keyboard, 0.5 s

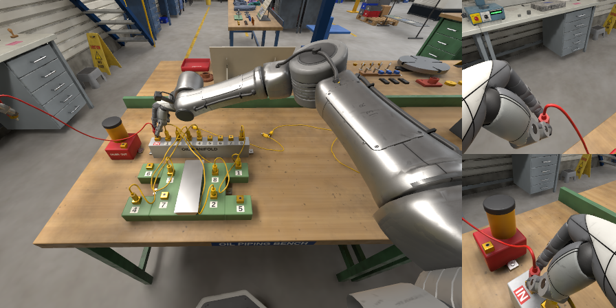R -276 425 530, -38 87 -31, -60 2 80, 0, tips 17 39 134, 17 62 136, 7 49 68, -11 46 60. L -543 242 378, 13 86 50, 97 0 -26, 2, tips 16 -38 135, 17 -63 136, 7 -49 68, -11 -47 60. Base. Head -9 46. Camera 537, 0 72 69, 100 0 0

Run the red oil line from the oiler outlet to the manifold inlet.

R> f12 x1 L> x2
